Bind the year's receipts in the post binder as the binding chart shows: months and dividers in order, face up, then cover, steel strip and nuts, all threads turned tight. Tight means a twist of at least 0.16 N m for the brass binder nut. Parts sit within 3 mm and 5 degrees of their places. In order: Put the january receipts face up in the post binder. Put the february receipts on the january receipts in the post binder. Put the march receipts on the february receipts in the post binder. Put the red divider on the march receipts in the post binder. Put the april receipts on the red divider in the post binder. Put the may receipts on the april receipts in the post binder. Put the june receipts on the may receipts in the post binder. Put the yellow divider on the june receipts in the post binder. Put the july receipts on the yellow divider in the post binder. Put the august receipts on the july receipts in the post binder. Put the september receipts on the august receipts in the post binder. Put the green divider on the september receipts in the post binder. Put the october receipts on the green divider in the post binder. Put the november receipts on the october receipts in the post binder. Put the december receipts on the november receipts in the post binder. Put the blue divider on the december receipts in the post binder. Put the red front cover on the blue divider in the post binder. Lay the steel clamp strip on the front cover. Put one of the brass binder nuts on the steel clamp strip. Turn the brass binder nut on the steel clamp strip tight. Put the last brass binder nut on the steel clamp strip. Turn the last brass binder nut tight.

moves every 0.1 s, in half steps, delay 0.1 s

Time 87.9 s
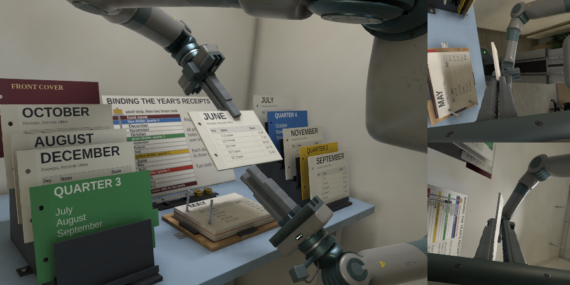C513 R521553430428445542539418458013e648577428 L516532463563564456544424452004e447471411

R468472518 L515504519
R469472517 L507500505496498496500
R474476513
R483484508
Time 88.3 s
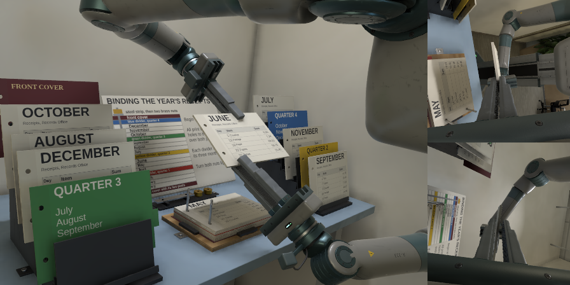C513 R515549433428444542539418458013e645577430 L518533466567557452539418457004e453477418

L501498499
hold
hold
hold
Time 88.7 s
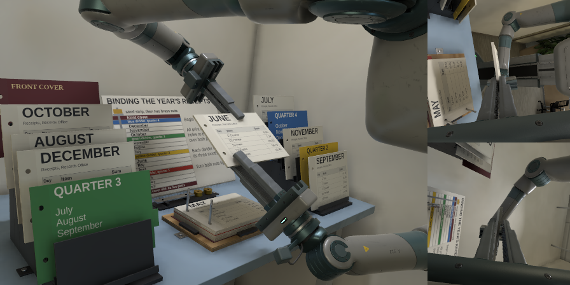C513 R514547434428444542539418458013e643577430 L518533466567557453539418458004e453477417

hold
hold
hold
L500498497
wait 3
L501498499
hold
hold
R501498499500502500486
hold
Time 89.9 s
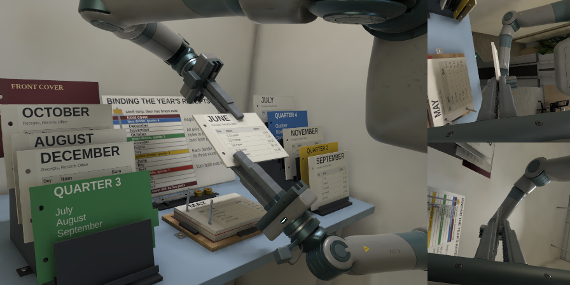C513 R514547434428444542539418458013e643577430 L518533466567557453539418458004e453477417

hold
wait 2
R501498499501500501500
hold
hold
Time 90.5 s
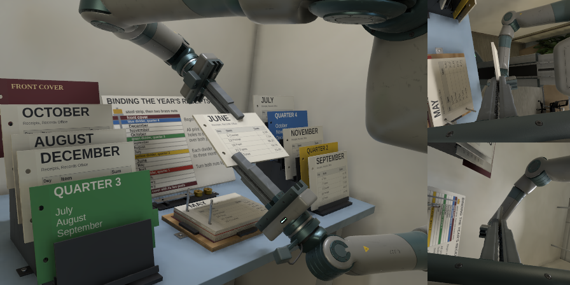C513 R514548434429444542539418458003e643577430 L518533466567557452539418458004e453477417

hold
hold
L501498499500500500510
hold
hold
